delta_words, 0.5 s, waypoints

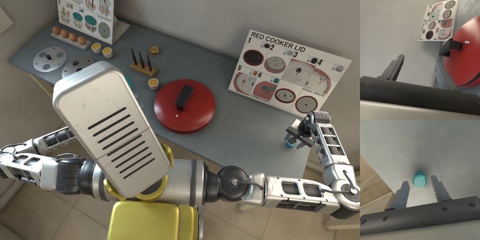R 468 920 362, 0 100 0, -73 0 68, 49. L -185 755 474, 89 -10 45, 9 100 4, 68. Base. Camera 957, -2 89 46, 100 3 0

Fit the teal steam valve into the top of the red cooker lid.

R down 19 tipaway 0 close 40 L right 0 B500500500
